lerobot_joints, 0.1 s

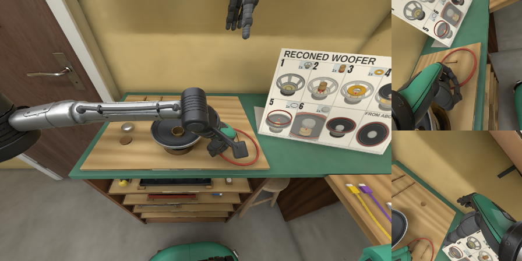R joints 124 40 -73 89 -101 97 -134, 566 -159 326, 0 0 -100, 100 0 0, 96, tips 15 -12 123, 21 106 124, 4 106 125, -13 107 122, -28 104 102. L joints 99 21 -90 113 67 -63 39, 402 -117 32, -2 6 -100, -52 85 6, 0, tips 17 -37 106, 20 -53 108, 7 -44 64, -10 -41 58, -21 -41 52. Torso joints 192. Camera 170 -10 379, 69 -9 -72, -11 -99 2
{"right_j1.pos": 123.6, "right_j2.pos": 40.3, "right_j3.pos": -73.2, "right_j4.pos": 88.5, "right_j5.pos": -101.1, "right_j6.pos": 97.0, "right_j7.pos": -134.1, "right_grip.pos": 100, "right_thumb_x.pos": 14.9, "right_thumb_y.pos": -12.0, "right_thumb_z.pos": 123.1, "right_index_x.pos": 21.1, "right_index_y.pos": 105.6, "right_index_z.pos": 124.2, "right_middle_x.pos": 3.9, "right_middle_y.pos": 106.3, "right_middle_z.pos": 125.3, "right_ring_x.pos": -12.6, "right_ring_y.pos": 106.7, "right_ring_z.pos": 121.6, "right_little_x.pos": -28.2, "right_little_y.pos": 104.3, "right_little_z.pos": 102.2, "left_j1.pos": 98.7, "left_j2.pos": 20.8, "left_j3.pos": -90.0, "left_j4.pos": 113.1, "left_j5.pos": 66.9, "left_j6.pos": -63.1, "left_j7.pos": 38.8, "left_grip.pos": 0, "left_thumb_x.pos": 17.2, "left_thumb_y.pos": -36.9, "left_thumb_z.pos": 106.3, "left_index_x.pos": 19.5, "left_index_y.pos": -52.8, "left_index_z.pos": 108.0, "left_middle_x.pos": 6.7, "left_middle_y.pos": -44.2, "left_middle_z.pos": 63.9, "left_ring_x.pos": -10.1, "left_ring_y.pos": -41.3, "left_ring_z.pos": 57.6, "left_little_x.pos": -21.3, "left_little_y.pos": -41.0, "left_little_z.pos": 52.1, "t1.pos": 191.5}

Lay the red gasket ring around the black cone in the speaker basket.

{"right_j1.pos": 123.5, "right_j2.pos": 40.3, "right_j3.pos": -73.2, "right_j4.pos": 88.5, "right_j5.pos": -101.1, "right_j6.pos": 97.0, "right_j7.pos": -134.1, "right_grip.pos": 100, "right_thumb_x.pos": 14.9, "right_thumb_y.pos": -12.0, "right_thumb_z.pos": 123.1, "right_index_x.pos": 21.1, "right_index_y.pos": 105.6, "right_index_z.pos": 124.3, "right_middle_x.pos": 3.9, "right_middle_y.pos": 106.3, "right_middle_z.pos": 125.3, "right_ring_x.pos": -12.6, "right_ring_y.pos": 106.7, "right_ring_z.pos": 121.6, "right_little_x.pos": -28.2, "right_little_y.pos": 104.3, "right_little_z.pos": 102.2, "left_j1.pos": 101.0, "left_j2.pos": 22.2, "left_j3.pos": -86.5, "left_j4.pos": 113.9, "left_j5.pos": 71.4, "left_j6.pos": -65.4, "left_j7.pos": 37.2, "left_grip.pos": 0, "left_thumb_x.pos": 18.2, "left_thumb_y.pos": -40.8, "left_thumb_z.pos": 104.3, "left_index_x.pos": 20.5, "left_index_y.pos": -47.8, "left_index_z.pos": 105.0, "left_middle_x.pos": 6.7, "left_middle_y.pos": -44.4, "left_middle_z.pos": 63.5, "left_ring_x.pos": -10.1, "left_ring_y.pos": -42.3, "left_ring_z.pos": 56.6, "left_little_x.pos": -21.3, "left_little_y.pos": -42.0, "left_little_z.pos": 51.1, "t1.pos": 191.6}
